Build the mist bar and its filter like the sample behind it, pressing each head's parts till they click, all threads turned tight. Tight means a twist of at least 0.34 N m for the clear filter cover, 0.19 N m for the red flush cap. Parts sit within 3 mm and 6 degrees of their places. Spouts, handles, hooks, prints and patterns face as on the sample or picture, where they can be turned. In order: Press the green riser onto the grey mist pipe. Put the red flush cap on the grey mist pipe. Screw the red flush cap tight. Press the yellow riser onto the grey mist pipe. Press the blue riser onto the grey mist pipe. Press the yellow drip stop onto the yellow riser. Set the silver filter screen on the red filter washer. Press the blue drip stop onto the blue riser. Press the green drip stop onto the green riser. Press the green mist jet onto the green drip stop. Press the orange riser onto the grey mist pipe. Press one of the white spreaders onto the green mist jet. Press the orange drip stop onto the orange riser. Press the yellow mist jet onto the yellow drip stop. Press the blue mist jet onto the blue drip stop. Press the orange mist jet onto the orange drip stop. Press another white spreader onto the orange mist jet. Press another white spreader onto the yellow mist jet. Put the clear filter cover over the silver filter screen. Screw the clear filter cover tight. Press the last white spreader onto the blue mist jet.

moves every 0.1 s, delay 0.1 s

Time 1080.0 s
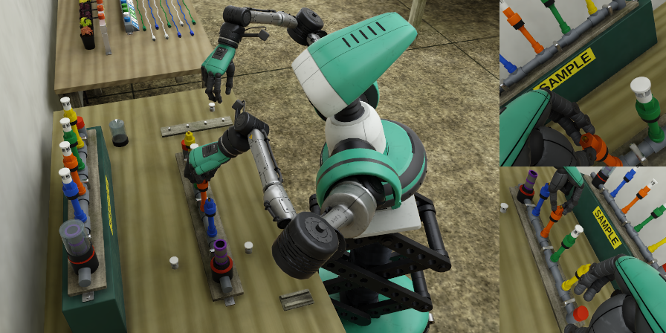C542 R482694541501600495444496417036t515521625i524572625m506572625r490540566l478539560e549679618 L470710471488598514599510511011t514467624i524438626m505443625r490457556l478458551e524672385

L498481499500501500500t500501500i500498500m500498500
L493481493499505500500t500504500i500495500m500493500r500501501l500501501
L486488486498510499500t501510500i500490499m500487500r500501504l500500503
L480505477497514499500m501488500l500501504
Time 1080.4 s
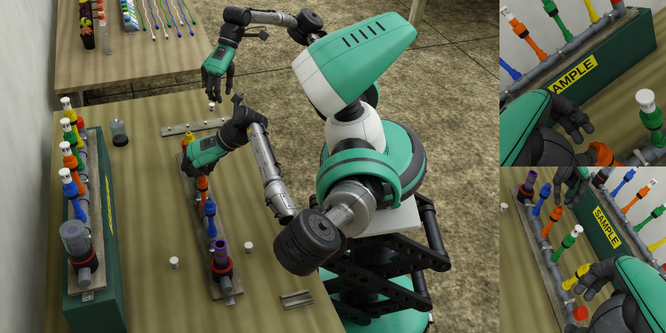C542 R482694541501600495444496417036t515521625i524572625m506572625r490540566l478539560e549679619 L469704470489598513599510508017t514469624i524436626m505440625r490458556l478458551e525671385

L477520472496516499500r500501507l501503504e512527483
L478530469496518499500i499498500m501497501r500501505l501502505e514530483
L480533468496518499500r500501505l500500503e516529484
L484535466496518500500r500500502l500500503e519523487
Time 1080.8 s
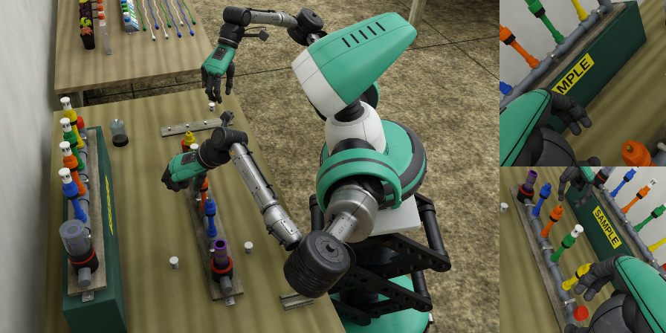C542 R482694541501600495444496417036t515521625i524572625m506572625r490540566l478539560e549679619 L460710460494599510599507485036t515478624i524427625m506428625r490459563l479461556e530680378

L486536466496518500500r500500502e518521488
L489535466496518500500
L492536467496517500500
L495532471496514501500
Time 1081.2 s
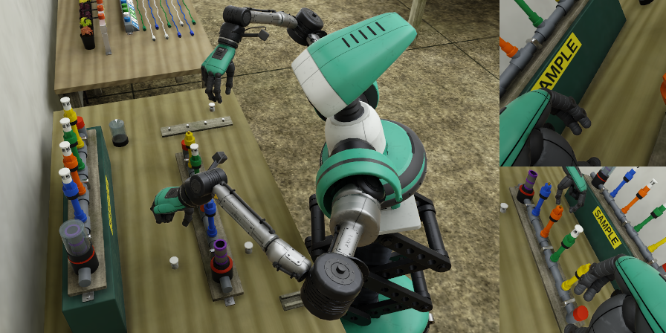C542 R482694541500600495444496417036t515521625i524572625m506572625r490540566l478539560e549679619 L454725446497600506591505459037t515479624i523427625m506428626r490459566l478461559e537689374

L496527476497511501500m501499500
L498520483498508501500
L499514489498506500500
L500506495
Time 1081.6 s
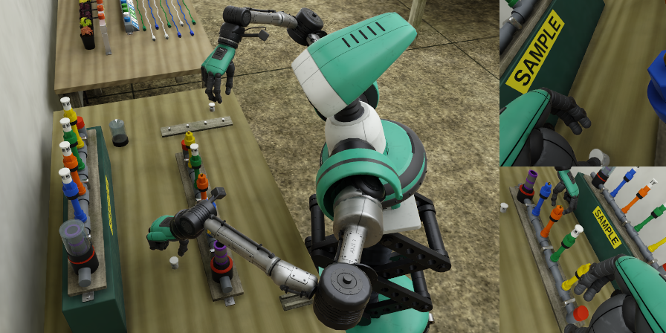C542 R482694541501600495444496417036t515521625i524572625m506572625r490540566l478539560e549679619 L452736435497600503583504444037t515479624i523427625m506427626r490459566l478461559e541694372

hold
L501500500
hold
L500501500t500498500i500503500m500504499
L500509499t500496500i500505500m500506499
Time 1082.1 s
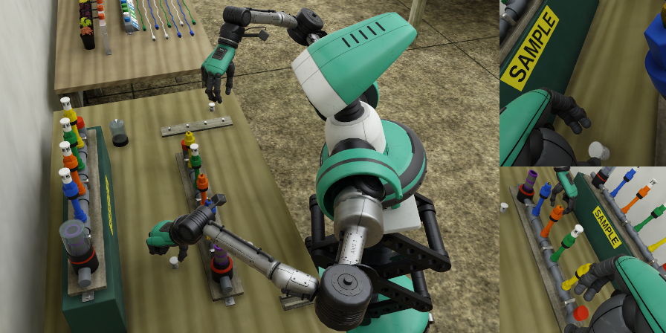C542 R482694541501600495444496417036t515521625i524572625m506572625r490540566l478539560e549679619 L452738434498600501581503442037t515479624i523427625m507427626r490459566l478461559e542694372

L501518498t500496500m500506500
L501521498t500496500i500505500m500505500
L501517499t500496500i500505500m500504500
L500510500i500505500m500505500
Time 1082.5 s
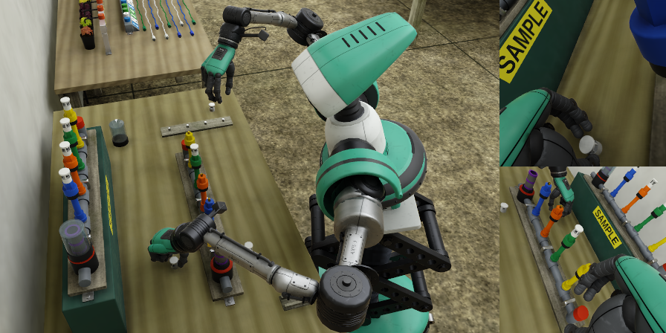C542 R482694541501600495444496417036t515521625i524572625m506572625r490540566l478539560e549679618 L452746434498600501581503442025t515474624i523434625m507434625r490459566l478461559e542695371

Lt500496500i500505500m500505500
Lt500496500i500505500m500505500
Lt500496500i500505500m500505500
Lt500496500i500505500m500505500
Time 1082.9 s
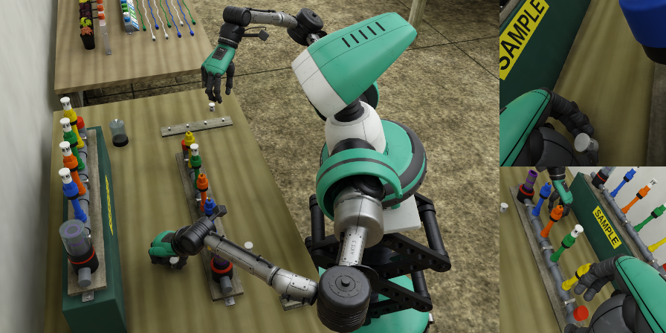C542 R482694541501600495444496417036t515521625i524572625m506572625r490540566l478539560e549679618 L452747434498600501581503442016t515470624i523439625m507440625r490459566l478461559e542695371

Lt500496500i500505500m500505500
Lt500501500i500505500m499500500
Lt500498499i500501499m499502499
Lt500491498i499503499m499504498r500500499
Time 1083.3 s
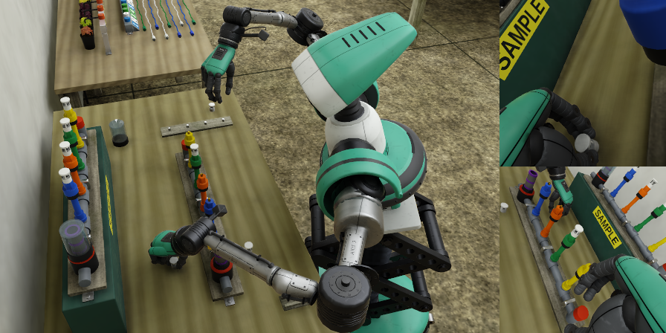C542 R482694541501600495444496417036t515521625i524572625m506572625r490540566l478539560e549679619 L452746434498600501581503442013t515470625i524444626m506442626r490459566l478461559e542695371

Lt501484496i499504498m500507497r500500497l501500497
Lt501488497m500505498
Lt501488496i499505498m500506497r500500497
L500499500m500507497r500500497l501499498
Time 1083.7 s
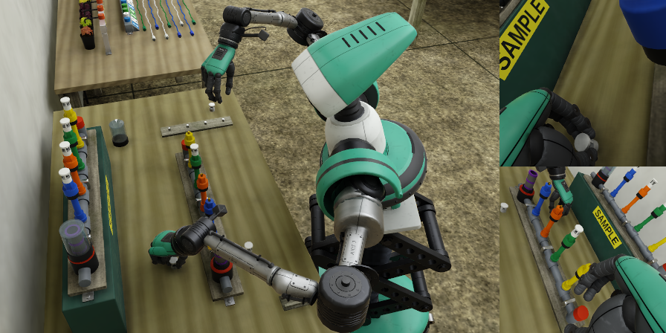C542 R482694541501600495444496417036t515521625i524572625m506572625r490540566l478539560e549679618 L452746434498600501581503442010t515467624i524444625m506442625r490460563l479461557e542695371

L501491501l501499498
L502482503t501489497r500500497l500499498
L504473509
L506466515r500500497l500500498
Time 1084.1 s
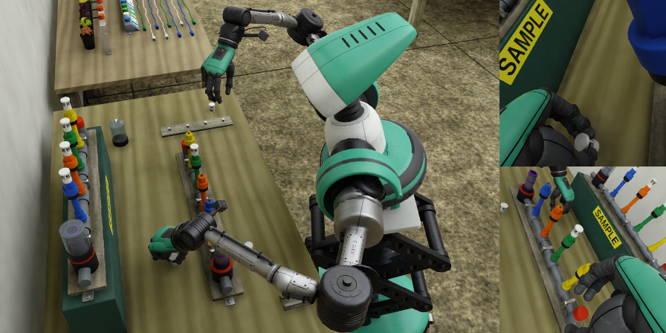C542 R482694541501600495444496417036t515521625i524572625m506572625r490540566l478539560e549679618 L453742434498600502581503442009t515467624i523444625m507443625r490460560l479460554e542695371

L510462522
L513460527i499505498r500499497l500499498
L514458530
L513458531501500499500t501487496i499506498l500499499
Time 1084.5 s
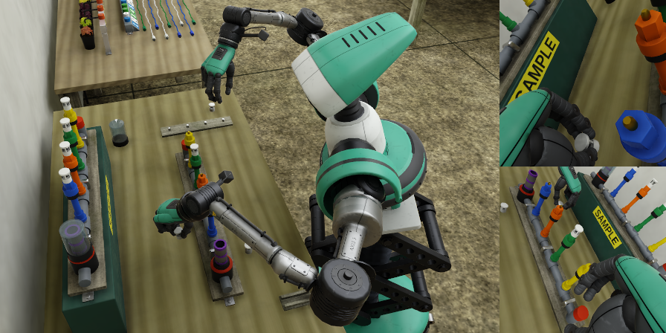C542 R482694541501600495444496417036t515521625i524572625m506572625r490540566l478539560e549679618 L457726444497600501581503442009t515467624i523444625m507443625r490459558l479459552e540691372

L514460532t501485496m499507497r499499499l500499499
L515461533t502484495i499507498
L516464534i499508497m499509496r499499499
L515467534t501487496i499507498m499508497r500499499
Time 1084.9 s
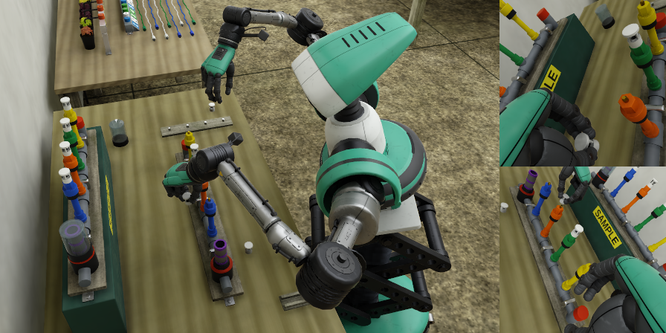C542 R482694541501600495444496417036t515521625i524572625m506572625r490540566l478539560e549679618 L463709457498600502581503442008t516466624i524444625m506443625r490458556l478458551e535683376

L514473531500500499500t501489497i499506498m499507497e484481514
L512480527i498505498
L509491521m500506497r500499500
L507499514t501488496
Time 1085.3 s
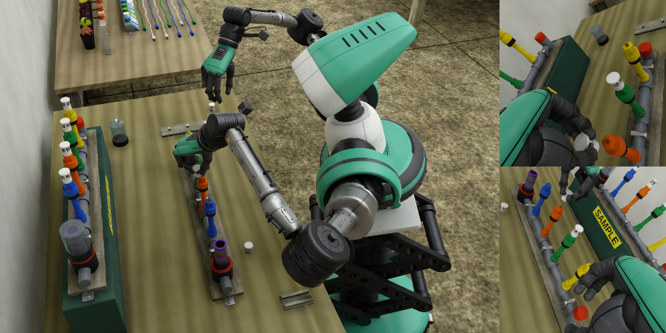C542 R482694541501600495444496417036t515521625i524572625m506572625r490540566l478539560e549679618 L469699469498600501582502442008t516467624i524445625m505444625r490457556l478458551e528674381

L504502507
hold
L500500500501500500500
hold
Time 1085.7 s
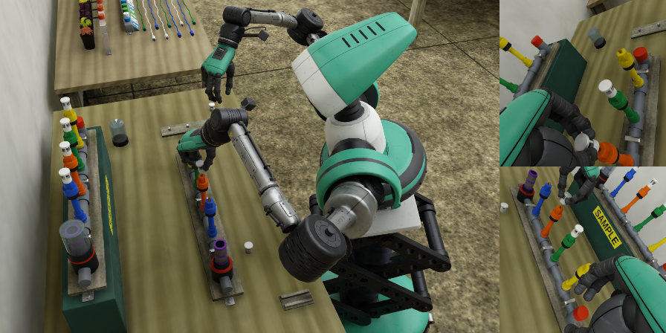C542 R482694541501600495444496417036t515521625i524572625m506572625r490540566l478539560e549679618 L470700472499600502582502442008t516467624i523444625m506444625r490457556l478458551e527672383

hold
L500501500499500501500
L500502501497500503500
L500504501496500504500
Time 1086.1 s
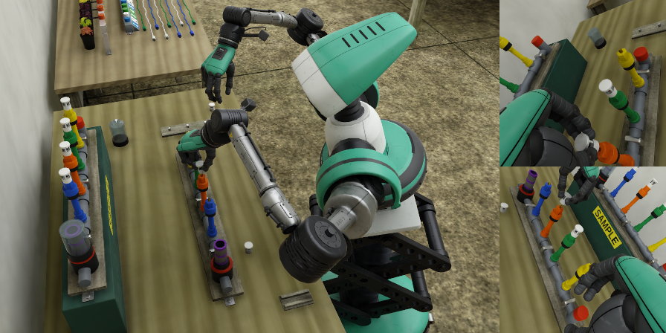C542 R482694541501600495444496417036t515521625i524572625m506572625r490540566l478539560e549679619 L470700472497600501582503442008t516467624i523444625m506444625r490457556l478458551e527672383

L500506500497500504500
L500507500
L501507500
L500507500
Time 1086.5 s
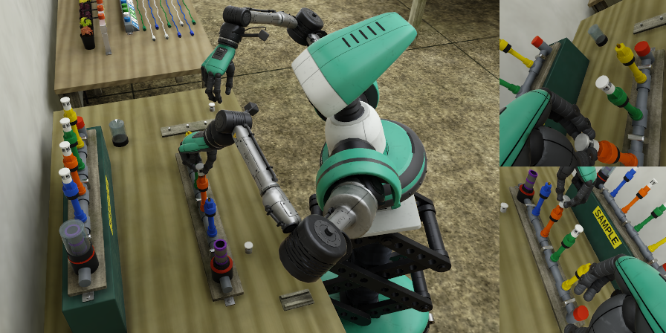C542 R482694541501600495444496417036t515521625i524572625m506572625r490540566l478539560e549679619 L470703472493600498581504442008t516467624i523444625m506444625r490457556l478458551e527672383

L500506500
L500504500
Lt501486495
Lt501484495i499506498m500507497
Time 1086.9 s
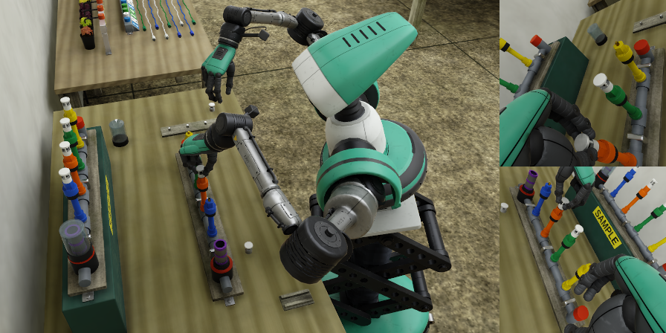C542 R482694541501600495444496417036t515521625i524572625m506572625r490540566l478539560e549679619 L470704472493600498581505442008t516467624i523445625m506444625r490457556l478458551e527673383

Lt501482494i499507498m500508497
L500504500t501479493i498508497m500509496
L500508500t502473489i497511495m499513494
L500513500i497512495
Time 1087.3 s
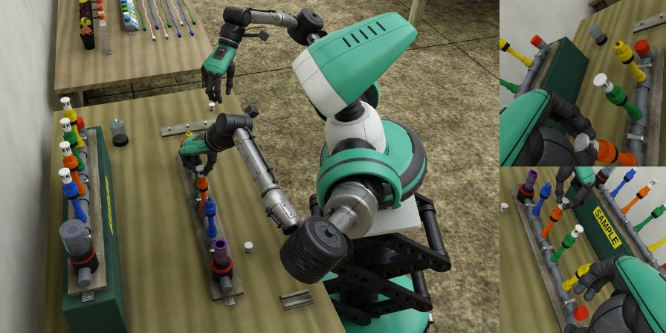C542 R482694541501600495444496417036t515521625i524572625m506572625r490540566l478539560e549679619 L470704472493600498581505442007t516467624i523445625m507444625r490457556l478458551e527673383

L500517499t503472488
L500520499
L500520499
hold
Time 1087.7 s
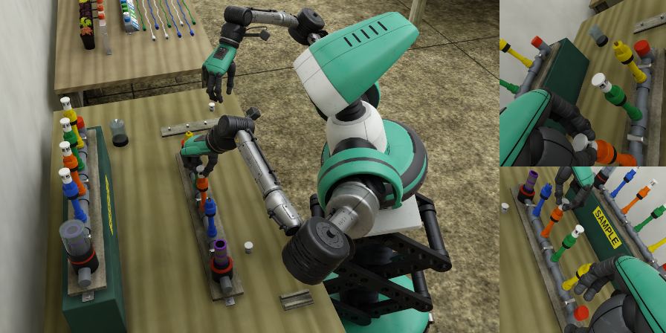C542 R483694541500600495444496417036t515521625i524572625m506572625r490540566l478539560e549679619 L470705473491600499581507442007t515467624i523446624m506443624r490457556l478458551e528673382

hold
hold
L498507498
L498500498
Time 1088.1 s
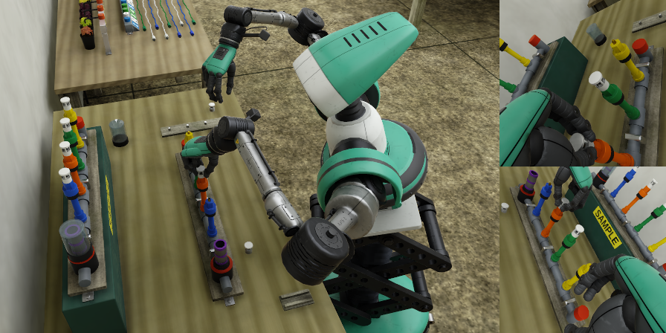C542 R483694541500600495444496417036t515521625i524572625m506572625r490540566l478539560e549679619 L470706473492600498581506442006t516466624i523448624m506442625r490457556l478458551e528673382

L498497498
L499495498
hold
L499496499
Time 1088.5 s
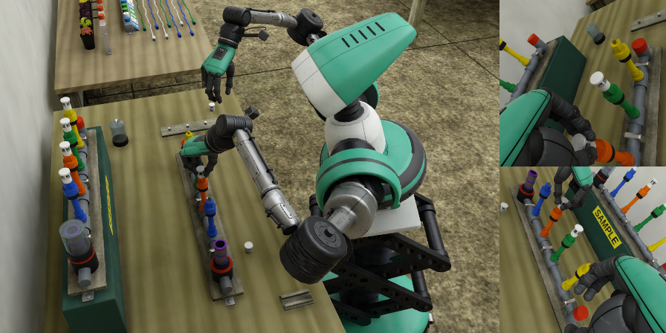C542 R482694541501600495444496417036t515521625i524572625m506572625r490540566l478539560e549679619 L470705472494600498581504442007t516466624i523447624m506442626r490457556l478458551e528673382

Lt502474489i498511495m499516492
hold
R500501501 Lt501480493i498508497m500512494
R498503508500503500500 L499498499t500493498i499502499m500504498
R496506516500506500500 L499499499t500501500i499499500m500499500
R495510526500508500500 Li500498500m500498500
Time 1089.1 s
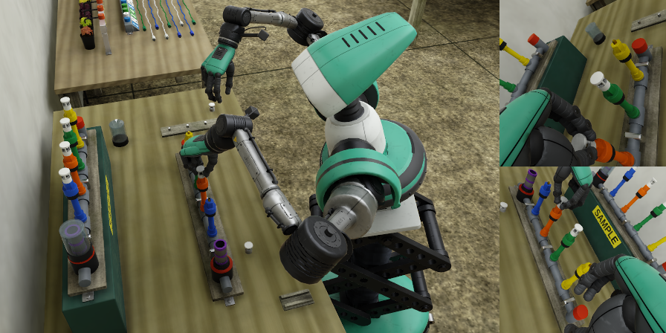C542 R482694542500600495443496418036t515521625i524572625m506572625r490540566l478539560e549679619 L470705472494600498581504442008t516467624i524447625m506442626r490457556l478458551e528673382

R493514533501510500500 Lt500501500i499498500m500498500
R491520539501513501500 L498498499t500501500i500498500m500498500
R490524543501514501500 L499496499t500505500i500493500m500494500r500501501l500501501
R489527545501515500500 L499489499t499511500i501485500m500490500r500500503l500500503
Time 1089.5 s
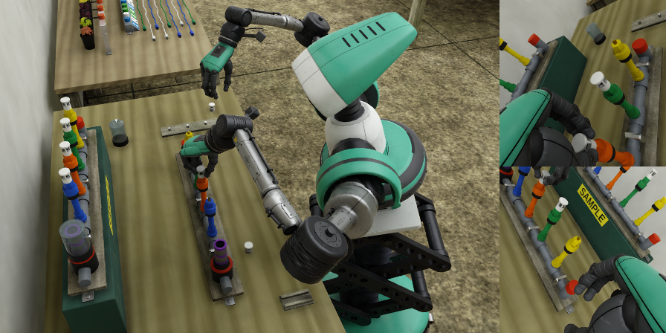C542 R479700555499600496431496427036t515521625i524572625m506572625r490540566l478539560e556685622 L470705472493600498581504442013t516469624i523443625m506439626r490457556l478458551e528673382

R489528545501515500500 L500483499500499500500t499512500i500484500m500490499r500502506l500501504
R490530544501514501500 L502477495500498499500t499506500i500490500r500501504l501503504e500496502
R490531543501514501500 L505473489500495499500t500501500r500502506l501502505
R490532542502514500500 L509477479500491498500t500498500r500501505l500500503
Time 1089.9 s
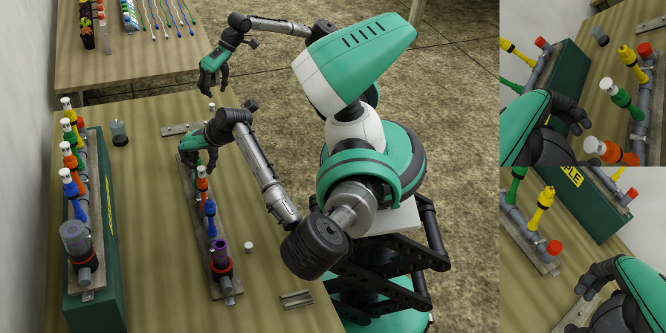C542 R475712574498600497418496443036t515521625i524572625m506572625r490540566l478539560e566692625 L470699471494600498582504443037t515480624i524428625m506429625r490459561l478459555e528671383

R491533541502513500500 L512484471501488497500r500501503l500500503
R491533539501513500500 L512492470501487497500r500500502
R492533536501512501500 L511497474501489497500
R493530531501510501500 L508501480500491498500
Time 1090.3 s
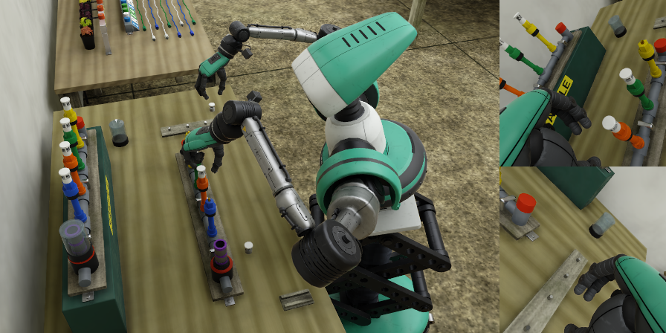C542 R471726592498600498408497460036t515521625i524572625m506572625r490540566l478539560e572696625 L474692461497600499590502457036t515478624i524428625m506428625r490460565l478461559e534673379

R494526526501508500500 L506501486500494498500
R495518518501506500500 L503500493500497499500
R497513512501504500500
R499507506 L500500500
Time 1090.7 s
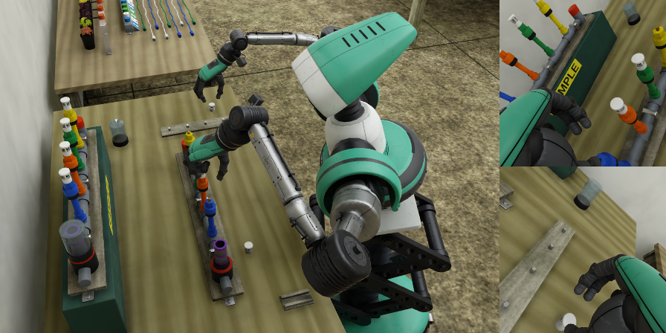C542 R468737603497600500404497473036t515521625i524572625m506572625r490540566l478539560e575698625 L477692455500600499594500466036t515478624i524428625m506428625r490460566l478461559e537675377

R500502502500501500500
hold
hold
hold
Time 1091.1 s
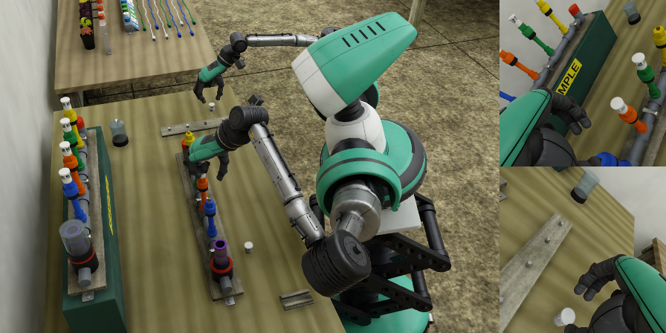C542 R468738604497600500403497474036t515521625i524572625m506572625r490540566l478539560e575698625 L477692455500600499594500465036t515478624i524428625m506428625r490460566l478461559e537675377

hold
hold
R500499499
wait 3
R501510500t500506500i500496500m500495500
R502520501
R502524501t500506500i500496500m500495500
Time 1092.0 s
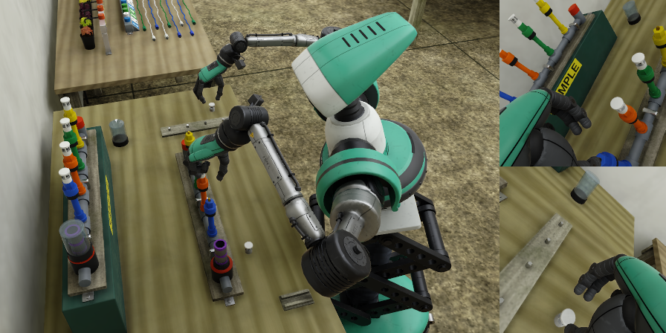C542 R468740604497600500404497474035t515522625i524572625m506572625r490540566l478539560e575698625 L477692455500600499594500465036t515478624i524428625m506428625r490460566l478461559e537675377

R501519500t500505500i500496500m500495500
R500511500t500505500i500496500m500495500
R500503500t500505500i500496500m500495500
Rt500505500i500495500m500495500
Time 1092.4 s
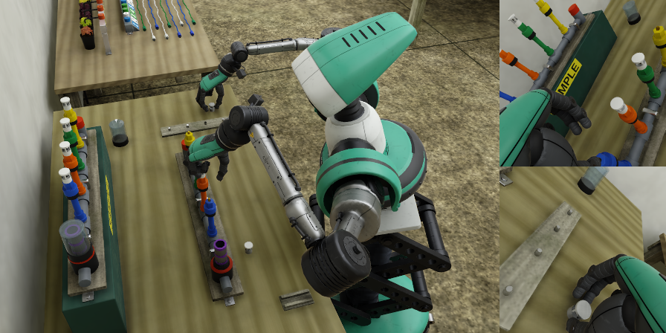C542 R469748604497600500404497474021t515529625i524566625m506565625r490540566l478539560e575698625 L477692455500600499594500465036t515478624i524428625m506428625r490460566l478461559e537675377

Rt500505500i500496500m500495500
Rt499505500i500495500m500495500
Rt499500500i500495500m500500499
Ri500495500m500501499
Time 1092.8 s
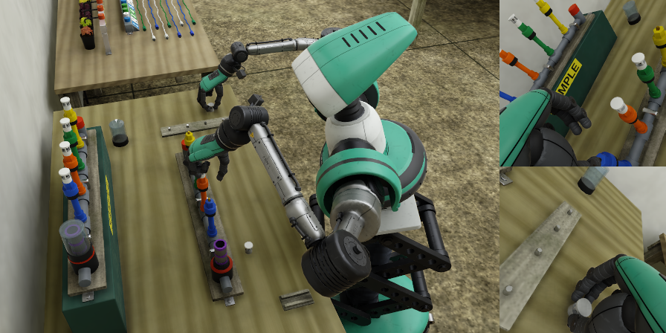C542 R469747604497600500404497474013t516533625i524561625m506560626r490540566l478539560e575698625 L477692455500600499594500465036t515478624i524428625m506428625r490460566l478461559e537675377

Ri500495500
Rt500507498i499499499m500498499
Rt501513497i499498499m500495499r500500498l501500498
Rr500500497
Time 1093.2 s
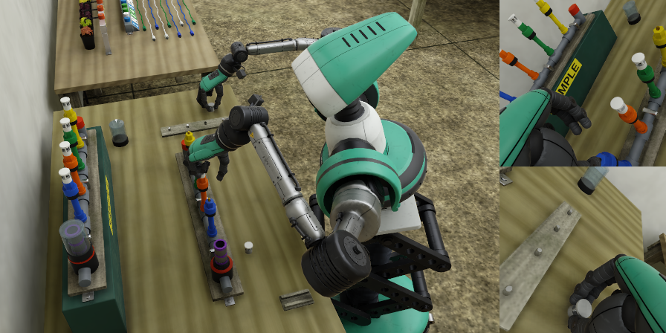C542 R469747604497600500404497474012t514532625i524557626m506561625r490540566l478539560e575698625 L477692455500600499594500465036t515478624i524428625m506428625r490460566l478461559e537675377

Ri499496499l501501497
R500499500t502512496i499493497m499494497r500500497l501500497
R500492498m499493497r500500497
R500482494499501500500l500500498
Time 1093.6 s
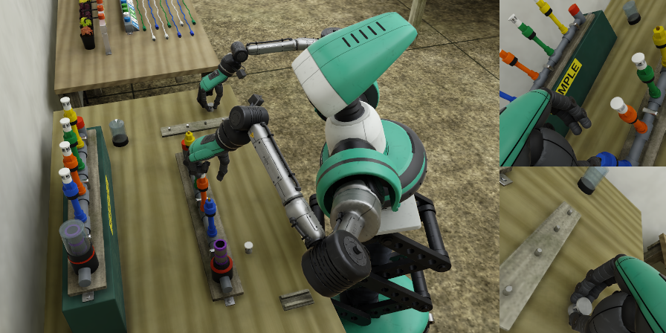C542 R469747604497600500404497474009t515536625i524559626m506561625r490540563l479540557e575698625 L477692455500600499594500465036t515478624i524428625m506428625r490460566l478461559e537675377

R499474485r500500497l500500498
R497470476500501500500i498494498l500500498
R496469465500502500500
R496469457500503500500r500501498l500501498
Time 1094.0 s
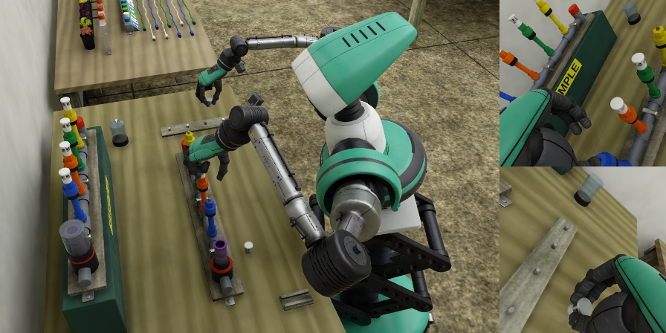C542 R468738599497600499403497475008t515536624i524558625m506560625r491540559l479539554e574697625 L477692455500600499594500465036t515478624i524428625m506428625r490460566l478461559e537675377

R496469454500503500500t501513496i499493498
R496470453500502500500t501514495i499492497m500493497l500501498
R495472452499502500500t501516494i499491497r499501499
R495472452499503500500t502517494i498491497m500492497r499501499l500501499e468485494
